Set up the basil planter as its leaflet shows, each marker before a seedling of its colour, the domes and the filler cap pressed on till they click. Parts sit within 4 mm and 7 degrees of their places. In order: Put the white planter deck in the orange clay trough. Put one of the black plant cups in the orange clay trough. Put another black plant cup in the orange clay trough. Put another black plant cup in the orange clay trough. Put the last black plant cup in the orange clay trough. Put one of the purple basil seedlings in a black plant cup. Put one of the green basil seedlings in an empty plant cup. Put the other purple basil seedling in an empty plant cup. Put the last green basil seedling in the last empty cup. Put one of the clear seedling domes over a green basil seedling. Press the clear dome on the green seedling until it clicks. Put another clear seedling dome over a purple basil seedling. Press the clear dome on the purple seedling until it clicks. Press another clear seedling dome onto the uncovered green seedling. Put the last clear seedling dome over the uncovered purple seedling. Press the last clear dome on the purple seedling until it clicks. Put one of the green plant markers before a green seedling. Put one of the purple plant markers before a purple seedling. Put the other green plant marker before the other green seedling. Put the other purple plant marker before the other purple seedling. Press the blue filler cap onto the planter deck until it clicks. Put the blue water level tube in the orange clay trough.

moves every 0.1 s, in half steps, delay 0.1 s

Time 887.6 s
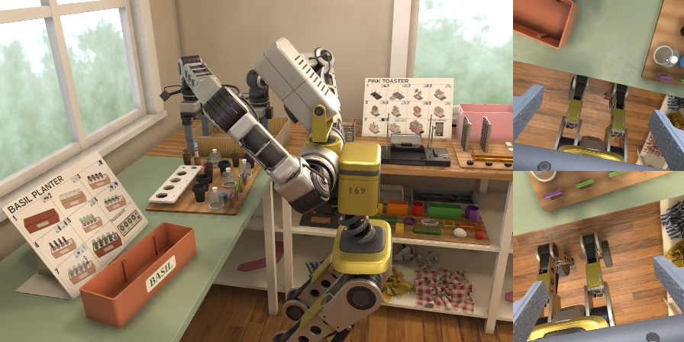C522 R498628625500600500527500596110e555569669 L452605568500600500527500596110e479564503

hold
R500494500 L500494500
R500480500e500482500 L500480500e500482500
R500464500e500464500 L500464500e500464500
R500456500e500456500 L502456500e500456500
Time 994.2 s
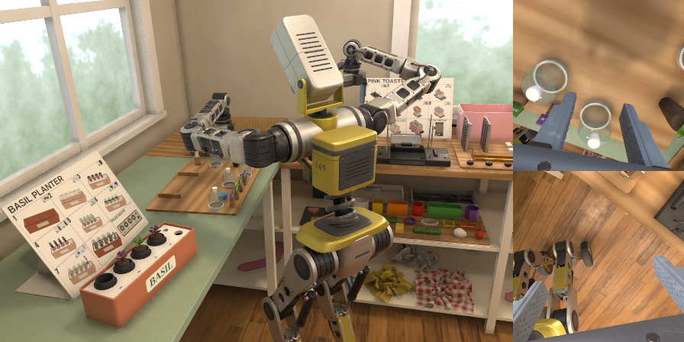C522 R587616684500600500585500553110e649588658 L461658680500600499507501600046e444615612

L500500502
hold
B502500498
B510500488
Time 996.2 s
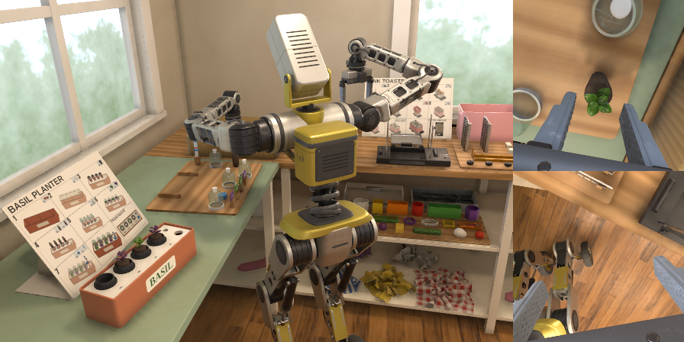C522 R594616694500600500592500539110e651588659 L469665711500600500522500598046e441618645

L500534500
L500518500
hold
hold
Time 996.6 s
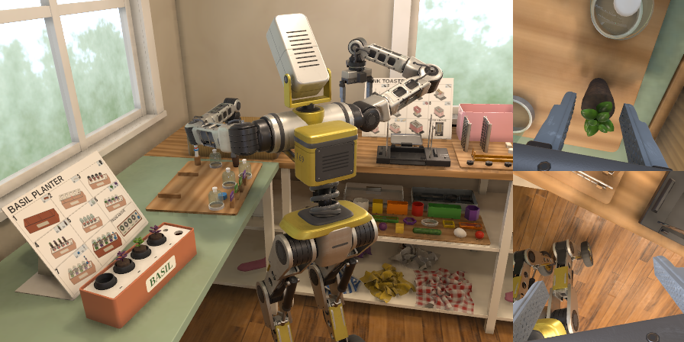C522 R594616694500600500592500539110e651588659 L469671711500600500522500598046e441622645

hold
hold
L500500498
L501500496
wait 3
L500500500500500498479
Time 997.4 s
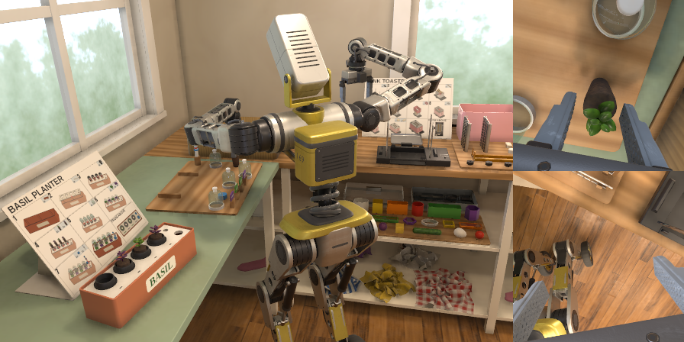C522 R594616694500600500592500539110e651588659 L469671710500600500522500598046e441622644

hold
L500500500500500500500
hold
L497492495
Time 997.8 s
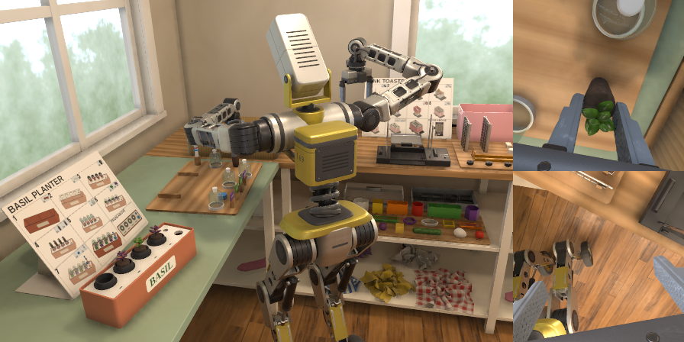C522 R594616694500600500592500539110e651588659 L469671710500600500522500598031e441622644

L492482488
L480474469
L462472438500502500500
L449476415500504500500e428494427
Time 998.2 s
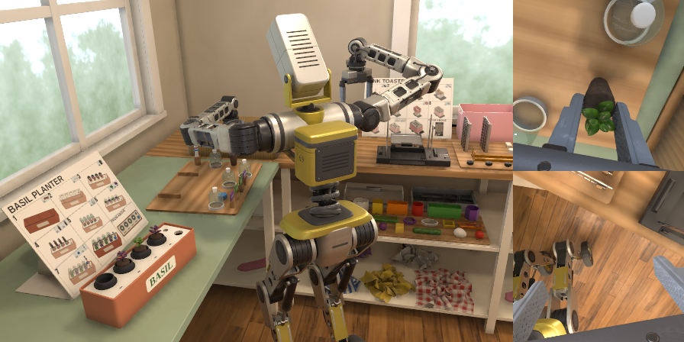C522 R594616694500600500592500539110e651588659 L466667705500600500522500598031e437621642

L447482404e428490417
L448482402498502500500e437496412
L448484402498504500500e445496408
L448486401
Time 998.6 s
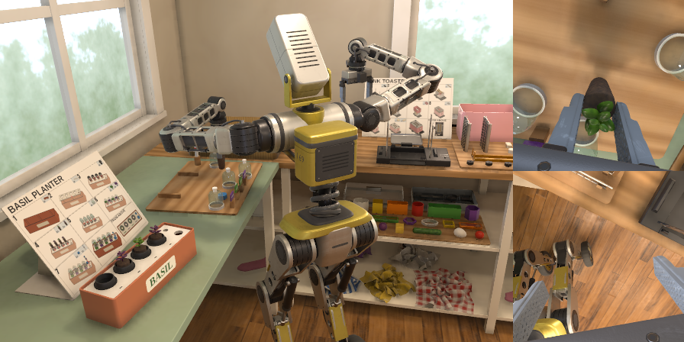C522 R594616694500600500592500539110e651588659 L454662685500600501524499597031e422620624

L450486401498502500500
L453486399498502500500
L453486399498504500500
L453486399
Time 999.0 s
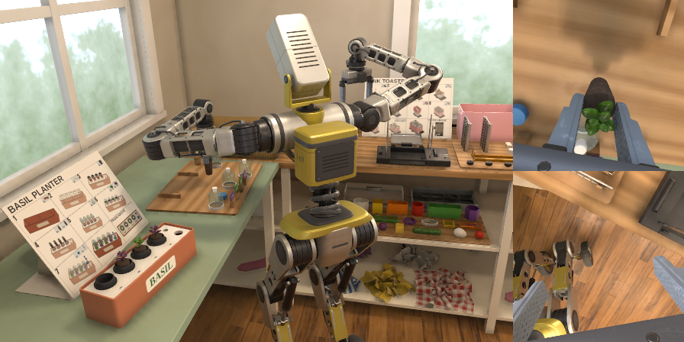C522 R594616694500600500592500539110e651588659 L443659664500600501526499596031e413618603

L455486398498504500500
L457486398
L457486398498502500500
L459486397498504500500
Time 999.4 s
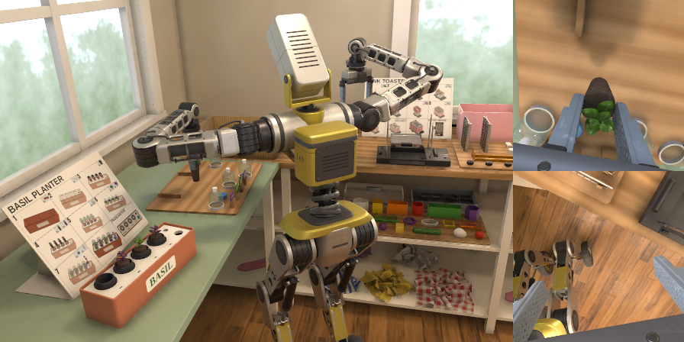C522 R594616694500600500592500539110e651588659 L433656642500600501529499596031e411614577

L459486397
L459484397500502500500
L461486397500502500500e563472391
L461486397498504500500e569480399
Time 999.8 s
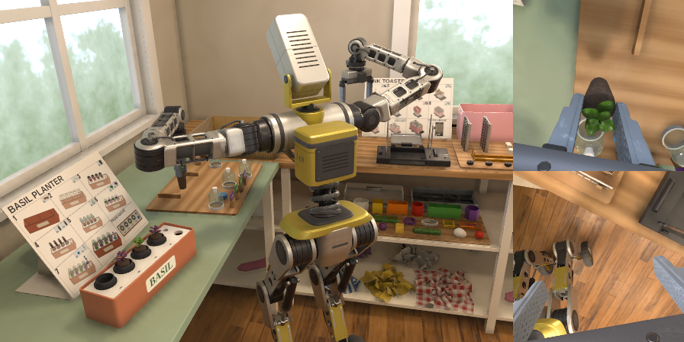C522 R594616694500600500592500539110e651588659 L424653619500600501531499595031e419607550

L461484397e573488412
L461484397498502500500
L464486396
L464486396500504500500
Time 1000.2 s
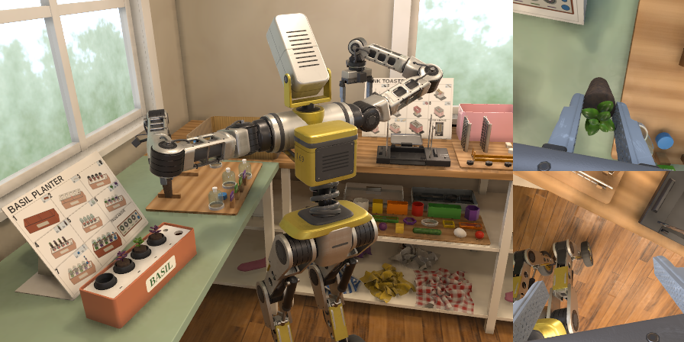C522 R594616694500600500592500539110e651588659 L417650600500600500533499595031e435603530

L464486396
L464486396498504500500e561506464
L466486396
L466486396498502502500
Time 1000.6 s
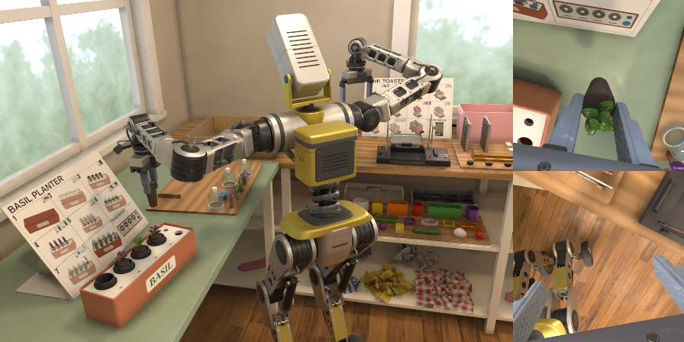C522 R594616694500600500592500539110e651588659 L408647574501600501535499594031e451603519

L466484396498504502500
L468484397
L468486395500502500500
L468486395500504500500e513506495
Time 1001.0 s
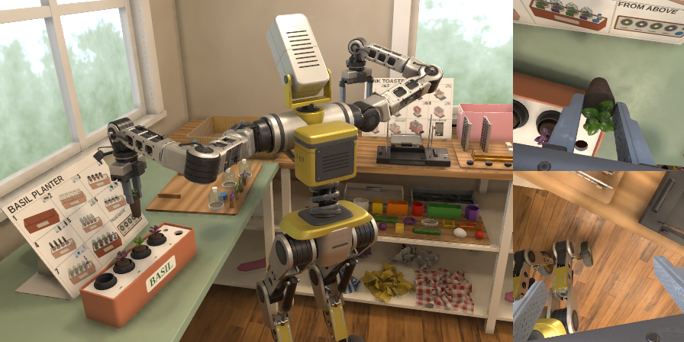C522 R594616694500600500592500539110e651588659 L401643551501600500537499593031e460603515

L468486395e507502497
L472486395498502502500
L479486393498502502500
L487486391498504502500
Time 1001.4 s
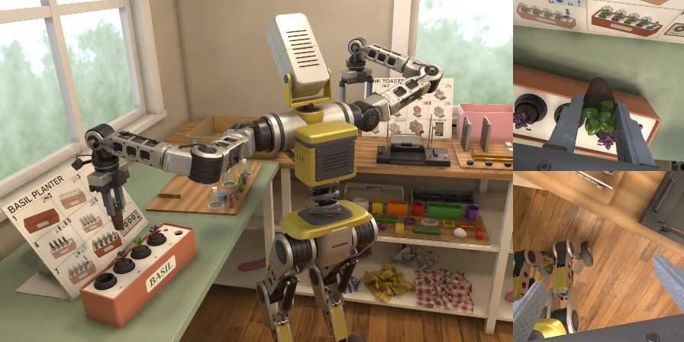C522 R594616694500600500592500539110e651588659 L394640528501600501539499592031e462603515

L495486390
L503490392498502500500
L510494392498504500500
L513504392
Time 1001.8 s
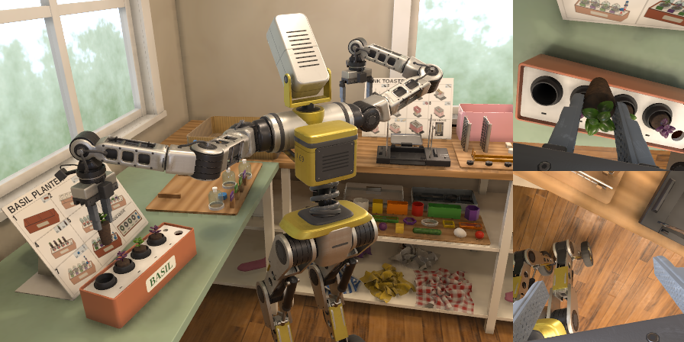C522 R594616694500600500592500539110e651588659 L394638507501600501541499591031e463601515

L517518397498502502500
L513528421
L506534454
L498526481498502500500
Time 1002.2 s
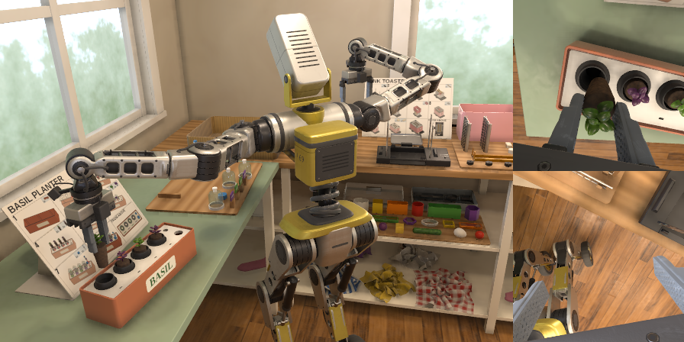C522 R594616694500600500592500539110e651588659 L397642485500600500542500591031e461601515

L497512495
hold
L500500502
hold
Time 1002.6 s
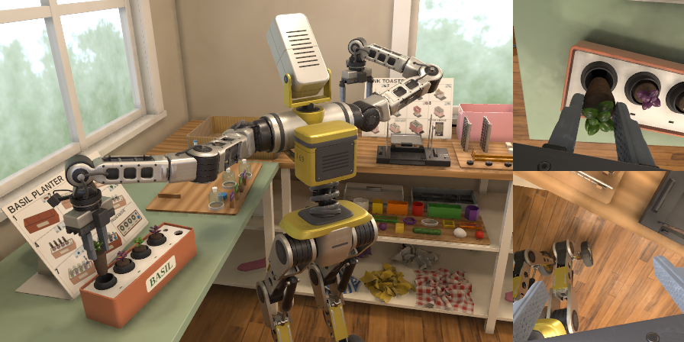C522 R594616694500600500592500539110e651588659 L397645484501600499543500590031e460603516

L500508500502500500500
L500520500
L500534502
L502548502500500502500
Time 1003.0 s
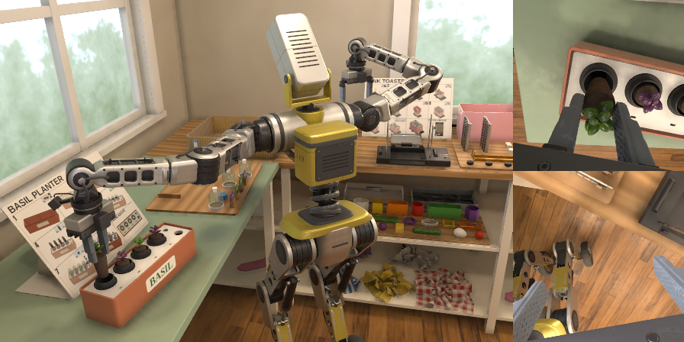C522 R594616694500600500592500539110e651588659 L397648484501600500543499590031e460604515

L502554500
L500550500
L498540500
L500528500
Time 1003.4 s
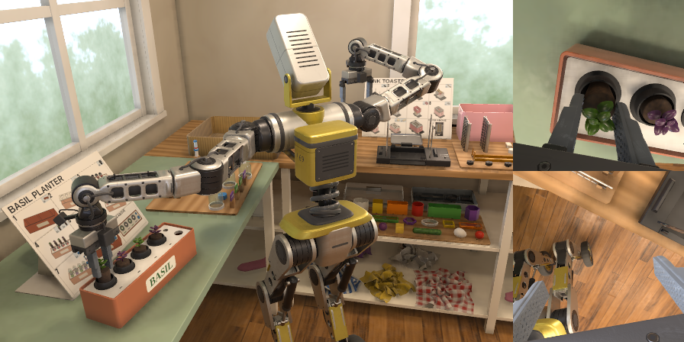C522 R594616694500600500592500539110e651588659 L397658484500600500543500590031e462610514

L500518500
hold
hold
hold
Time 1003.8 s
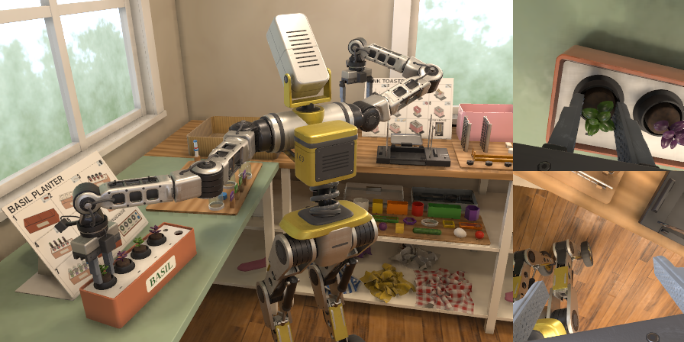C522 R594616694500600500592500539110e651588659 L397662484500600500543500590031e462612514

L500500500500500500513
hold
hold
hold
L500490500
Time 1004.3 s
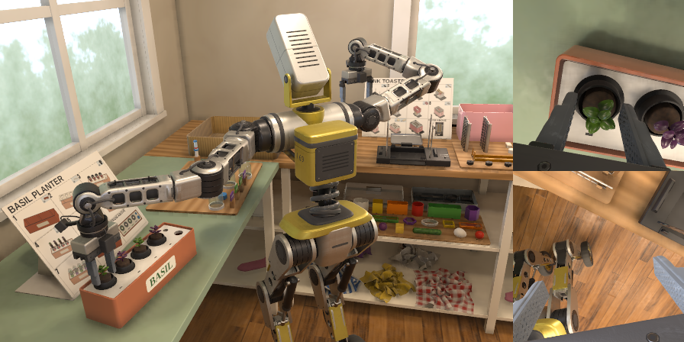C522 R594616694500600500592500539110e651588659 L397662484500600500543500590044e462612514

L500474500
L499450504
L498424510
L492426535
